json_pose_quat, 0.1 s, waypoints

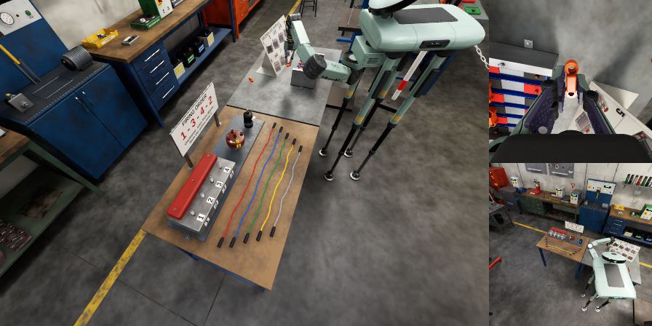R 588 -155 177, 2 1 -100, 99 -15 2, 16. Base. Camera 765 1218 947, 9 -57 -82, -100 -5 -7
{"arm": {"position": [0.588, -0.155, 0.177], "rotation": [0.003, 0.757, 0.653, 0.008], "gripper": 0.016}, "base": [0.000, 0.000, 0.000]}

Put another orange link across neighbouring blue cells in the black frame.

{"arm": {"position": [0.525, -0.176, 0.165], "rotation": [0.002, 0.785, 0.620, 0.000], "gripper": 0.008}}
